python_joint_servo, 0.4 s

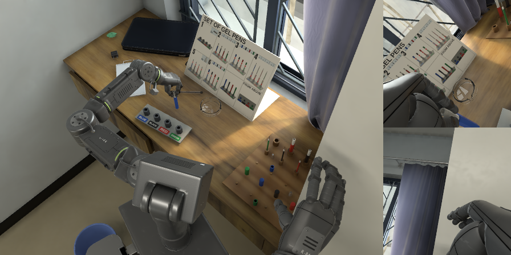R joints 54 143 14 123 -6 22 -154, 235 -120 1640, 53 74 -42, 65 -3 76, 81, tips 13 -10 103, 18 89 104, 3 90 105, -11 90 102, -24 88 86. L joints 113 116 -111 93 98 -57 -31, 328 611 1068, 1 -1 -100, -100 7 -1, 4, tips 12 -29 104, 20 -44 106, 5 -46 105, -8 -34 55, -18 -33 49. Torso joints 842. Base. Camera 5 -276 2165, 22 53 -82, 87 -49 -8
right.servo_j([0.950, 2.499, 0.245, 2.149, -0.098, 0.375, -2.680])
right.gripper.move(0.081)
right.move_thumb(0.013, -0.010, 0.103)
right.move_index(0.018, 0.089, 0.104)
right.move_middle(0.003, 0.090, 0.105)
right.move_ring(-0.011, 0.090, 0.102)
right.move_little(-0.024, 0.088, 0.086)
left.servo_j([1.970, 2.032, -1.938, 1.626, 1.715, -0.994, -0.534])
left.gripper.move(0.004)
left.move_thumb(0.012, -0.029, 0.104)
left.move_index(0.020, -0.044, 0.106)
left.move_middle(0.005, -0.046, 0.105)
left.move_ring(-0.008, -0.034, 0.055)
left.move_little(-0.018, -0.033, 0.049)
torso.move(0.842)
base.move(0.000, 0.000, 0.000)

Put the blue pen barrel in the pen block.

right.servo_j([0.948, 2.500, 0.247, 2.146, -0.098, 0.376, -2.679])
left.servo_j([2.002, 2.065, -1.860, 1.291, 1.831, -1.159, -0.872])
left.gripper.move(0.000)
left.move_thumb(0.013, -0.032, 0.104)
left.move_index(0.020, -0.045, 0.106)
